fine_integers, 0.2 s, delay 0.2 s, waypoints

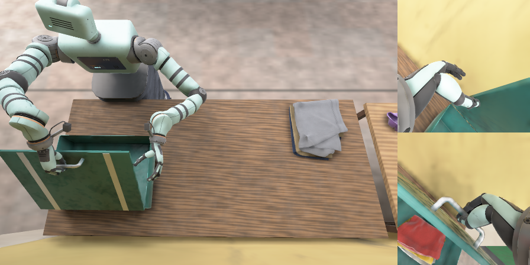R 647 8 400, 0 0 -100, 100 0 0, 0, tips 12 39 102, 18 43 104, 5 41 103. L 652 264 333, 70 -71 -7, -70 -71 8, 63, tips 13 -2 105, 18 -77 105, 3 -78 105. Base. Camera 778 482 1135, -33 -1 -94, -1 100 -1
64682,757,40018,-22156,-22261,-38,0,1247,3946,10208,1805,4311,10431,485,4129,10311,65185,26410,33251,18329,-6777,16534,6318,1330,-161,10474,1780,-7718,10523,332,-7759,10545,0,0,0

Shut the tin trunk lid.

64741,805,40088,-22105,-22302,71,0,1764,6516,8601,1582,2428,9370,430,3556,9928,64857,28610,33277,18295,-6787,16560,6340,1309,-154,10475,1748,-7684,10566,335,-7779,10546,6,-21,-1
